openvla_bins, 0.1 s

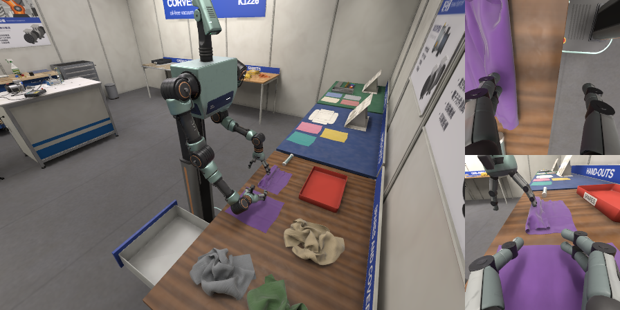R 157 216 1250, 52 -18 84, 84 28 -46, 60, tips 0 -39 146, 12 37 146, -12 37 146. L 184 101 1449, 7 86 51, -84 -23 50, 126, tips 0 75 146, 12 -75 146, -12 -75 146. Base. Camera 1716, -2 -84 -55

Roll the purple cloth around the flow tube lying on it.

128 128 128 128 128 128 122 128 128 128 128 128 128 128 128 128 129 129 128 129 128 128 255 128 128 128 128 128 128 128 128 128 128 128 128
